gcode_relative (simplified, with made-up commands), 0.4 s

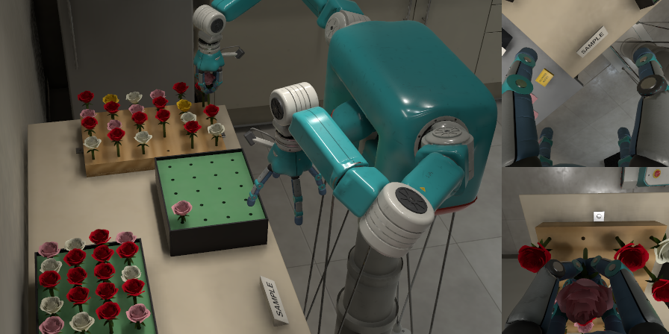R 340 -507 107, 1 0 -100, 74 67 0, 2, tips 0 -7 123, 6 0 122, 0 8 124, -9 0 123. L 349 227 305, 0 0 -100, 0 -100 0, 126, tips 0 73 123, 73 0 123, 0 -73 123, -73 0 123. Base. Camera 752 1315 1259, -23 -76 -61, -96 26 3

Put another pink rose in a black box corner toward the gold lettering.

T1 G91 G1 X0.5 Y63.3 Z58.5 A0.0 B0.0 C0.0 S0.0
